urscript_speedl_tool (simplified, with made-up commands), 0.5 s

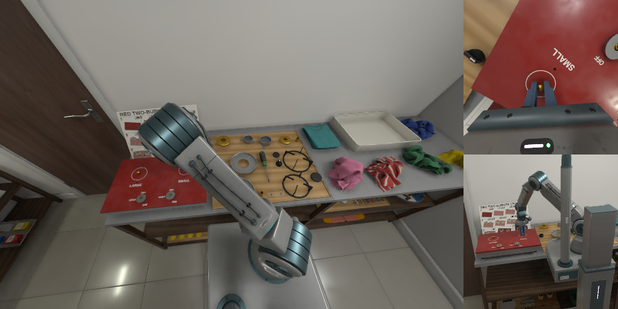R -246 667 452, -1 100 0, -63 -1 -77, 13. Base. Camera 759, 0 78 63, 100 0 0

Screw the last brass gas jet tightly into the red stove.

speedl(in_tool([0.000, 0.000, 0.000, 0.00, 0.00, 0.05]), a=5)
rq_move(202)
set_base([0.000, 0.000, 0.000])
